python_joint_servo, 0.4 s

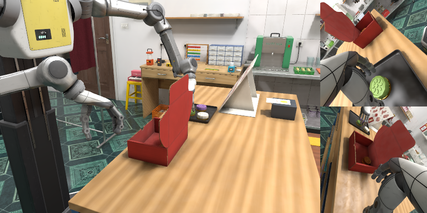R joints 18 57 -46 135 34 -61 12, 487 -196 1018, 14 -10 -98, 58 82 0, 71, tips 11 7 134, 25 95 136, 6 94 135, -11 95 131. L joints 63 67 -125 76 17 31 29, 578 428 895, 17 3 -98, -18 98 0, 71, tips 12 -7 134, 25 -95 135, 7 -95 135, -12 -95 131. Torso joints 913. Base. Camera 943 -759 1366, -38 85 -35, 91 41 -1
right.servo_j([0.316, 0.993, -0.810, 2.351, 0.587, -1.059, 0.208])
right.gripper.move(0.071)
right.move_thumb(0.011, 0.007, 0.134)
right.move_index(0.025, 0.095, 0.136)
right.move_middle(0.006, 0.094, 0.135)
right.move_ring(-0.011, 0.095, 0.131)
left.servo_j([1.105, 1.171, -2.176, 1.329, 0.301, 0.548, 0.499])
left.gripper.move(0.071)
left.move_thumb(0.012, -0.007, 0.134)
left.move_index(0.025, -0.095, 0.135)
left.move_middle(0.007, -0.095, 0.135)
left.move_ring(-0.012, -0.095, 0.131)
torso.move(0.913)
base.move(0.000, 0.000, 0.000)

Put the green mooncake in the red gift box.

right.gripper.move(0.072)
right.move_thumb(0.011, 0.008, 0.134)
left.servo_j([1.063, 1.143, -2.152, 1.290, 0.316, 0.546, 0.475])
